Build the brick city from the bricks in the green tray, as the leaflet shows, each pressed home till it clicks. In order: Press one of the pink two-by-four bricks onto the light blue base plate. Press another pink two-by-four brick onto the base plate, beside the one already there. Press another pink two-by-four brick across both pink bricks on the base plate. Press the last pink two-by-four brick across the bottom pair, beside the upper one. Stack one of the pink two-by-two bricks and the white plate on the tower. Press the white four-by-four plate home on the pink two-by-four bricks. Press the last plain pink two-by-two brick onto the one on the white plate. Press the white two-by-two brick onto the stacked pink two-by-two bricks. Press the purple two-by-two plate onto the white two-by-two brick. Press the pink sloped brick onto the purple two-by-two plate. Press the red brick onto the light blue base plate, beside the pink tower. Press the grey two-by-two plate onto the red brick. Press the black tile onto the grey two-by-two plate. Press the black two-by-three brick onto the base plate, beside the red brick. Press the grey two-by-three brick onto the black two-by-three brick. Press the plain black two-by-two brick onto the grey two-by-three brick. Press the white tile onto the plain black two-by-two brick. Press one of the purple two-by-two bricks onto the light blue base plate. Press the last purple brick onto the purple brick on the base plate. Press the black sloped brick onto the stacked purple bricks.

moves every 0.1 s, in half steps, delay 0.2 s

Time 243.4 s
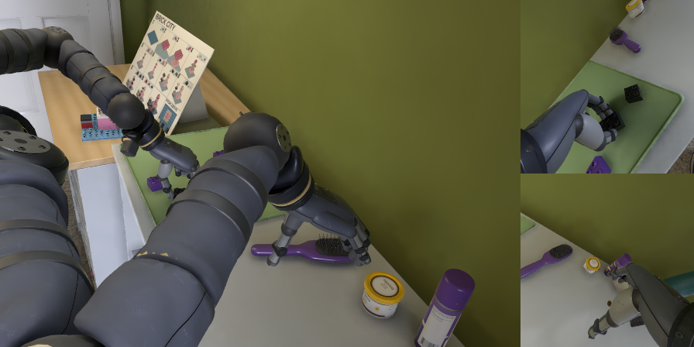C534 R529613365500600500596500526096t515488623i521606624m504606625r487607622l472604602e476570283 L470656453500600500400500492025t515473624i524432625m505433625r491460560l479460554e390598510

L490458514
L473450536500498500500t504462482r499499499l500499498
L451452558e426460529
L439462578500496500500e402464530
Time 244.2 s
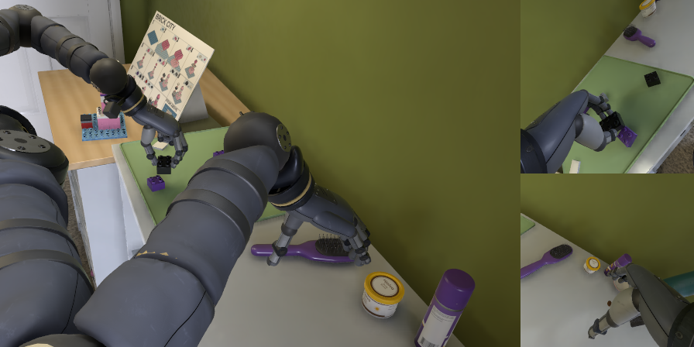C534 R529613365500600500596500526096t515488623i521606624m504606625r487607622l472604602e476569283 L457643470501600501401501489025t515473624i524433625m505433625r490459557l478458551e369588517

L432488587501496502500
L432488589500494500500
L432488587
L432486587500496500500
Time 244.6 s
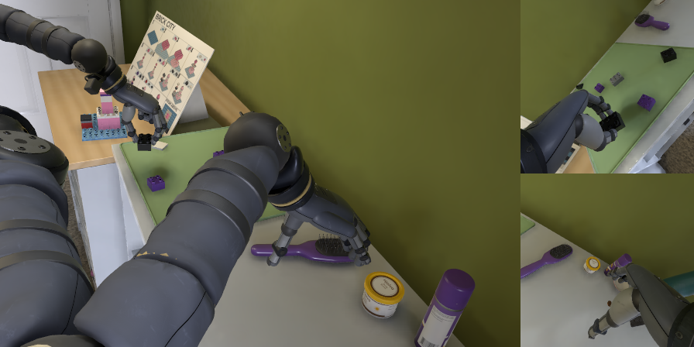C534 R529613365500600500596500526096t515488623i521606624m504606625r487607622l472604602e476569283 L442641489500600501401500486025t515473624i524433625m505433625r490457556l478458551e344584517

L432486587500494500500
L432488587
L432488589501496502500
L432488589501496502500
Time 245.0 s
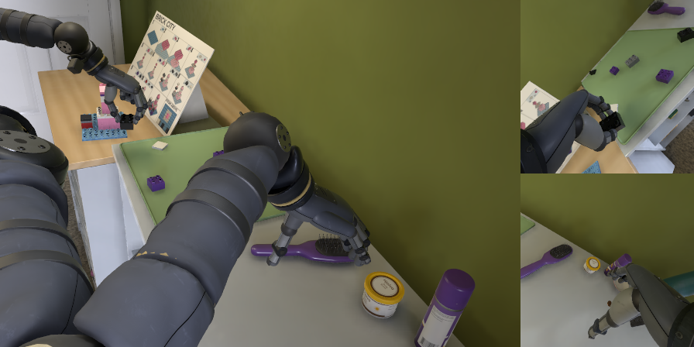C534 R529613365500600500596500526096t515488623i521606624m504606625r487607622l472604602e476569283 L428638507501600500402501483025t515473624i524433625m505433625r490457556l478458550e324583510

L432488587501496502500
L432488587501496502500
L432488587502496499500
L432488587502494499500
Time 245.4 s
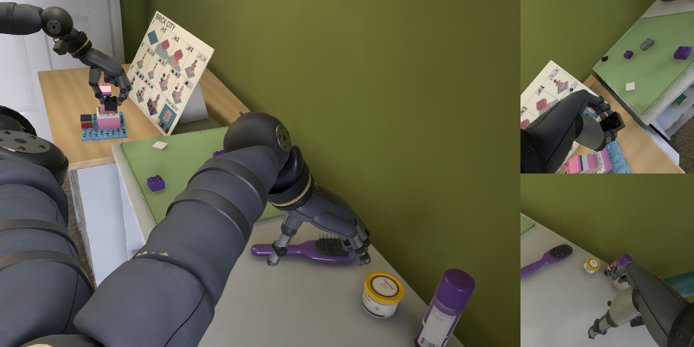C534 R529613365500600500596500526096t515488623i521606624m504606625r487607622l472604602e476570283 L411635529500600500402500479025t515473624i524433625m505433625r490457556l478458550e310582502

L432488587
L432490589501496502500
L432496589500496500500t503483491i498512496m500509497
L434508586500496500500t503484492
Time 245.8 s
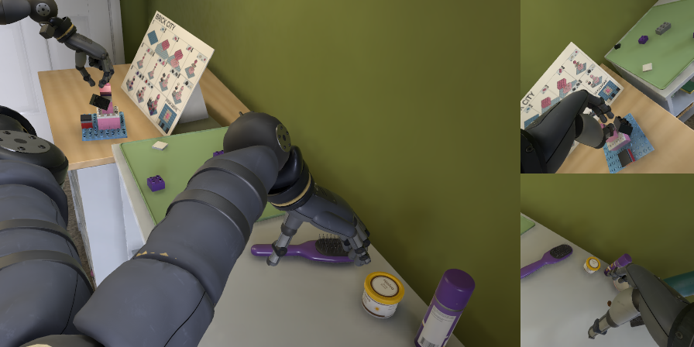C534 R529613365500600500596500526096t515488623i521606624m504606625r487607622l472604602e476569283 L396632548500600501403501476000t516449616i523445622m505447619r490457556l478458550e307582500

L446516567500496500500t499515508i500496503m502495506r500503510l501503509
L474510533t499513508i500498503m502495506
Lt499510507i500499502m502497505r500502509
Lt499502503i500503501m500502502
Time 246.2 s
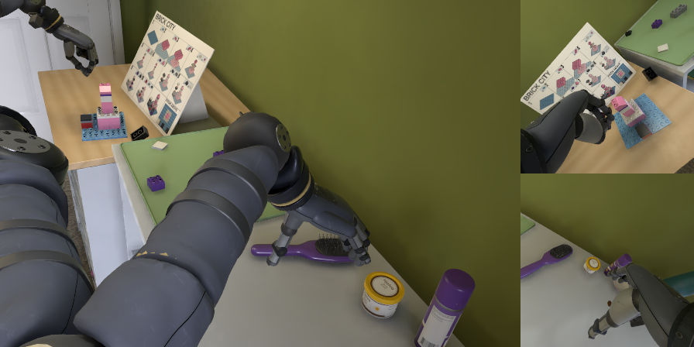C534 R529613365500600500596500526096t515488623i521606624m504606625r487607622l472604602e476569283 L385634563501600500404501473000t516450618i524444623m505449621r490458557l478459552e308582500

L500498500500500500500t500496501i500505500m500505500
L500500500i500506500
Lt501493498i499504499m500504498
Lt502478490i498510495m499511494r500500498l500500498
